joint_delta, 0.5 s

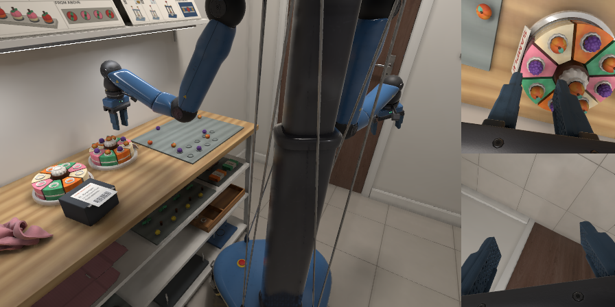R joints 54 -13 126 0 -92 -55, 281 -494 94, 21 -29 -93, 3 96 -29, 94. L joints 66 21 96 -1 -113 -3, 270 653 136, 2 6 -100, -89 45 1, 38. Torso joints 711. Base. Camera -778 236 603, 86 -4 -51, -4 -100 0

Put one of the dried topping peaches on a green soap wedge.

L330478499504518653500 B500500500
